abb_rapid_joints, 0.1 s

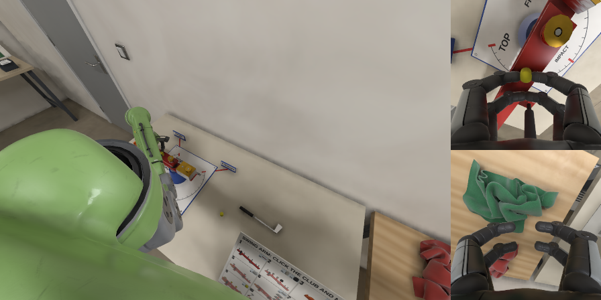R joints 72 -3 86 14 139 120 -41, 227 -644 195, 0 0 -100, -31 95 0, 28, tips 18 -22 130, 18 22 130, -18 22 130, -18 -22 130. L joints 56 17 21 75 60 -148 33, 351 590 159, 0 0 -100, -88 -47 0, 12, tips 19 13 131, 18 -15 130, -18 -6 131, -18 5 131. Torso joints 812. Base. Camera 97 38 851, 52 31 -79, 51 -86 0
T_ROB_R: MoveAbsJ [72.0,-3.0,86.0,14.2,139.3,120.0,-41.2], vmax, fine, tool0;
T_ROB_R: g_MoveTo 28.2;
T_ROB_R: Set_thumb [18.4,-22.3,130.3];
T_ROB_R: Set_index [18.4,21.9,130.4];
T_ROB_R: Set_middle [-18.4,21.6,130.3];
T_ROB_R: Set_ring [-18.4,-22.1,130.4];
T_ROB_L: MoveAbsJ [55.7,17.0,20.8,75.0,60.5,-148.0,32.6], vmax, fine, tool0;
T_ROB_L: g_MoveTo 12.0;
T_ROB_L: Set_thumb [18.9,13.5,130.5];
T_ROB_L: Set_index [18.4,-14.6,130.3];
T_ROB_L: Set_middle [-18.4,-5.8,130.7];
T_ROB_L: Set_ring [-18.4,5.4,130.7];
Set_torso [811.6];
Set_base [0.0,0.0,0.0];

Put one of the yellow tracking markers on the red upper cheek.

T_ROB_R: MoveAbsJ [71.9,-3.2,86.2,14.2,139.2,120.1,-41.2], vmax, fine, tool0;
T_ROB_R: g_MoveTo 28.4;
T_ROB_R: Set_index [18.4,22.5,130.5];
T_ROB_R: Set_middle [-18.4,21.6,130.8];
T_ROB_R: Set_ring [-18.4,-22.4,130.8];
T_ROB_L: MoveAbsJ [55.7,17.2,19.5,75.1,58.8,-146.1,30.9], vmax, fine, tool0;
T_ROB_L: g_MoveTo 0.2;
T_ROB_L: Set_thumb [18.7,3.6,124.4];
T_ROB_L: Set_index [19.4,2.5,120.5];
T_ROB_L: Set_middle [-18.4,10.4,119.6];
T_ROB_L: Set_ring [-18.4,-11.5,119.4];
Set_base [-0.1,0.0,0.0];
